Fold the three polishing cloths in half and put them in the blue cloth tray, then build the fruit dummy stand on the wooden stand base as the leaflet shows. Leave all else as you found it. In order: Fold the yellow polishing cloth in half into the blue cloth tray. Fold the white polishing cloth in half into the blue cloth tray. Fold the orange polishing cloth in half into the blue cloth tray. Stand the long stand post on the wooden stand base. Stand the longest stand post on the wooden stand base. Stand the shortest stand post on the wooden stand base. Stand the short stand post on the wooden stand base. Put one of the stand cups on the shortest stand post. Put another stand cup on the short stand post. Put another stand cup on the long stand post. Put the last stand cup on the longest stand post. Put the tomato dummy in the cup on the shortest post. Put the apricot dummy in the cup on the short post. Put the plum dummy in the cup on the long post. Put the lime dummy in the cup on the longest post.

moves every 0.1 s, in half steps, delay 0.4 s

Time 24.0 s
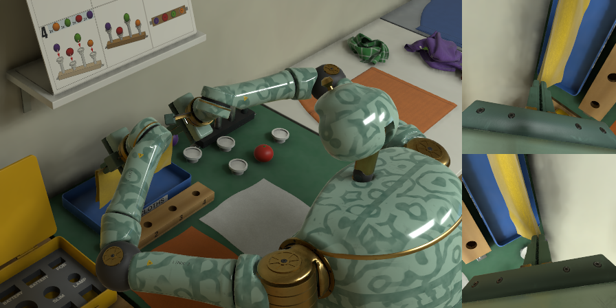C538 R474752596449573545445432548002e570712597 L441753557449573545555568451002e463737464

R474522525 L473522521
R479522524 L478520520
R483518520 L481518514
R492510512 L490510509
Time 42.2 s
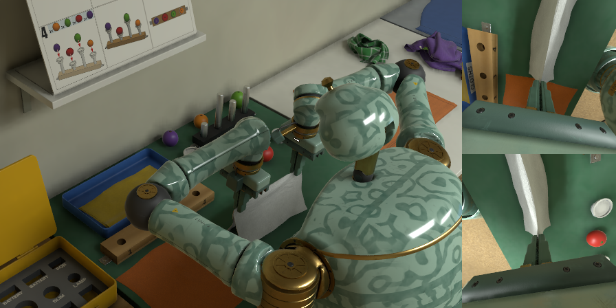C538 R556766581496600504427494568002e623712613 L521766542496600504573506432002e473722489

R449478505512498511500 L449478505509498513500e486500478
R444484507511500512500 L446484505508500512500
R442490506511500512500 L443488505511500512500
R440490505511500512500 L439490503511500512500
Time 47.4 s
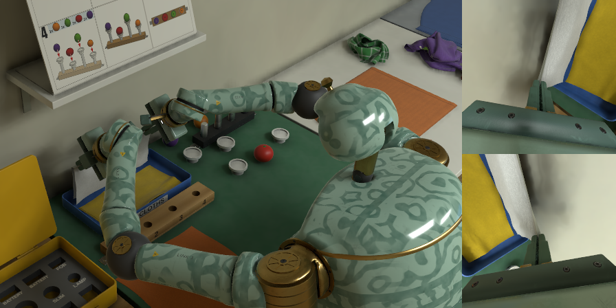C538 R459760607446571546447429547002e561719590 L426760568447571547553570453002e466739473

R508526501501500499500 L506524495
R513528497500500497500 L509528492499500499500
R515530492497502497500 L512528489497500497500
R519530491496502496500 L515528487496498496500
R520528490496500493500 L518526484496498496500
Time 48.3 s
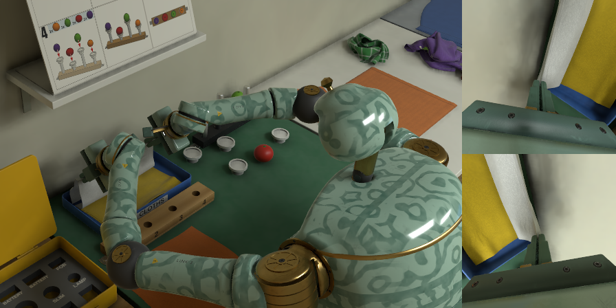C538 R461769605448572545446431548002e562723591 L428769566449573545554569452002e466744471

R526524485493500493500 L522522480492500491500
R525524483492502491500 L522522480492500491500
R525524483494502490500 L522520480492500491500
R527522482492500488500 L523520477492500491500
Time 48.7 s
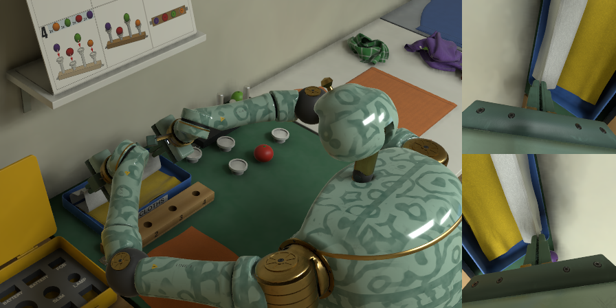C538 R465775601451576542443435551002e563724592 L432775563451576543557565450002e466746468

R529520482491500490500 L525520477492500491500
R529518482491502490500 L525518477491498490500
R528518480492502488500 L524514479489498491500
R527516482492500488500 L522512480491500490500
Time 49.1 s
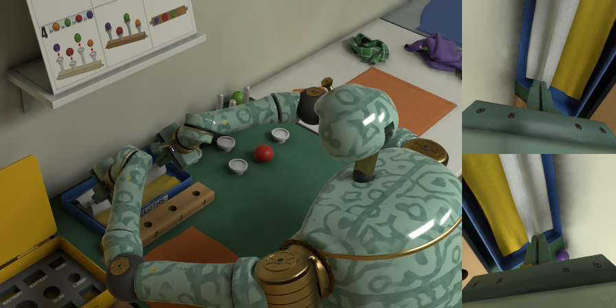C538 R470780598456581538439441553002e564725593 L436780559456581539561558446002e466748466

R522512486492500491500 L519510483492500491500
R518508490495502494500 L515508487495500494500
R513506497 L509504492
hold
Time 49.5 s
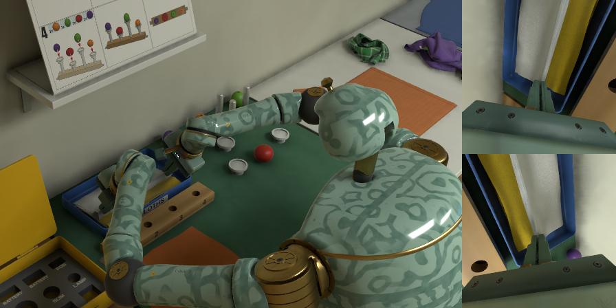C538 R475783593461586533435449557002e565726594 L441784555462586534565551443002e466749465

R506500500500500497500
R504500502
hold
R504500502499500499514 L501498499499498499514
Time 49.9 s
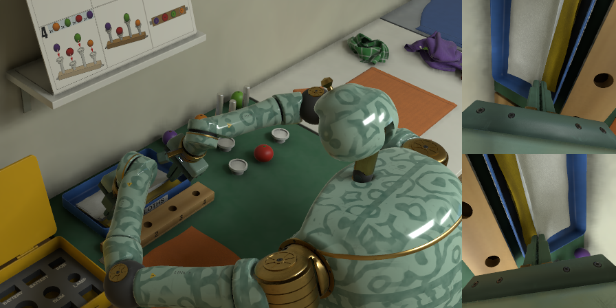C538 R478785591465589530434454559002e566726595 L444786552466589531566546441002e466749464

R504498504 L501496499497498497500
R503496503497500497500 L501494501497500497500
hold
R501496499499500499504 L503496500500500500504
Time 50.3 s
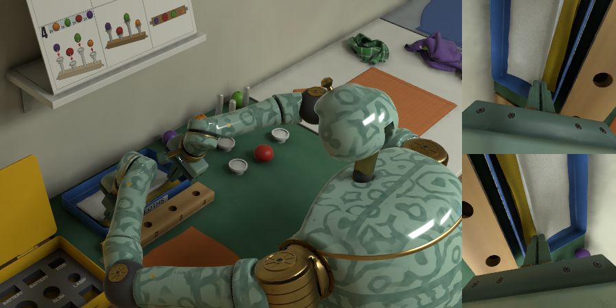C538 R478785591465589530433454558002e565726594 L444786552466589531566546441002e466749463

R503486497 L504486499
R506472495500500500505 L506470495499500499505
R513448488499500499500 L512446489497500497500
R518432484496502496500 L518432487496500496500
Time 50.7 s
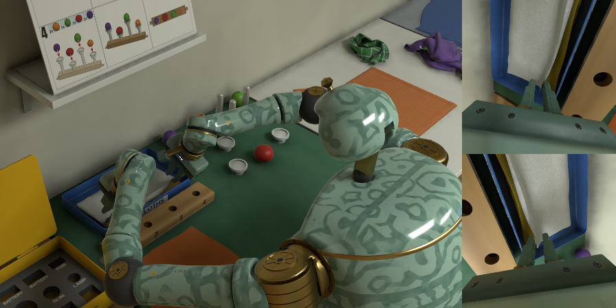C538 R478785591467590529432456559016e565725594 L444785552467590529567544441016e466748464

R513450488 L515450490
R506480495497500497500 L506480495
R500500500 L499498499499500499500
hold
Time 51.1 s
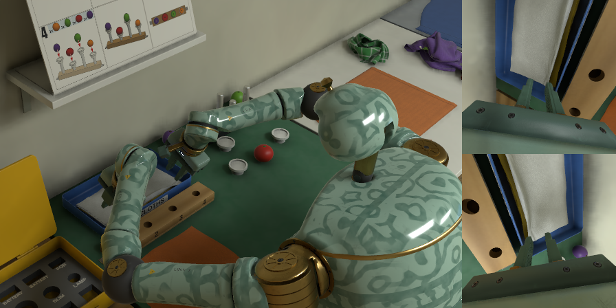C538 R479779590467590528432457559025e566722595 L445779551468590528568543440025e465745464

R501498499 L501498499
hold
hold
R512492481499500499503 L512492481497500497503
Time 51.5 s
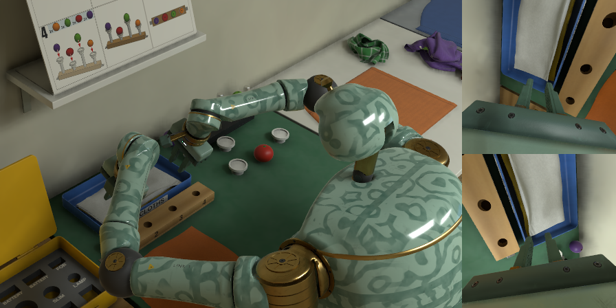C538 R481773589469591526432460561025e567718595 L447773550469591527568541440025e464742464

R525484459496500496506 L526484461496500496506
R535478443493500493500 L536476444493500493500
R539478436491500490504 L541476434491500490504
R542480430489500488500 L545480430489500488500
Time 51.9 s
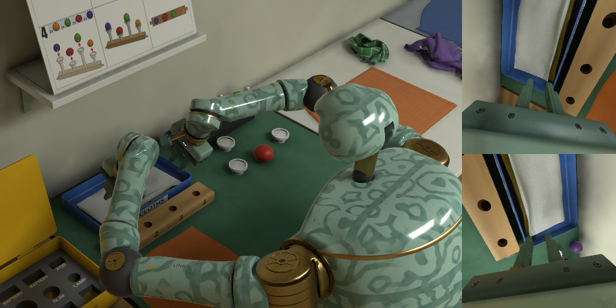C538 R481773589469591527431460561025e567718595 L447773550470591527568541439025e464742464

R544482426489500488500e495490494 L547484426488500487500
R544492420488500487500 L547490421488500487500
R544502420488500487500 L547500418488500487500
R546510419488500487500 L547510418488500487500
